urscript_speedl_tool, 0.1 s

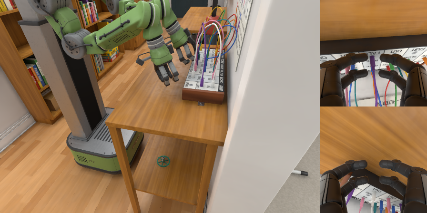R 20 375 639, 28 96 -6, -32 15 94, 21, tips 19 -19 131, 18 19 131, -18 19 130, -18 -19 130. L 135 351 792, 55 83 -4, 27 -13 95, 21, tips 18 18 131, 18 -19 131, -18 -19 130, -18 18 130. Base. Camera 1183, -3 61 79, 100 4 0

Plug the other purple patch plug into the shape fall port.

speedl(in_tool([0.103, -0.116, -0.105, -0.04, 0.24, 0.80]), a=5) # right
rq_move(213) # right
set_thumb([0.000, 0.000, 0.000]) # right
set_index([0.000, 0.000, 0.000]) # right
set_middle([0.000, 0.000, 0.000]) # right
set_ring([0.000, 0.000, 0.000]) # right
speedl(in_tool([0.035, 0.040, -0.106, 0.01, 0.04, 0.00]), a=5) # left
rq_move(213) # left
set_thumb([0.000, 0.000, 0.000]) # left
set_index([0.000, 0.000, 0.000]) # left
set_middle([0.000, 0.000, 0.000]) # left
set_ring([0.000, 0.000, 0.000]) # left
set_base([0.000, 0.000, 0.00])
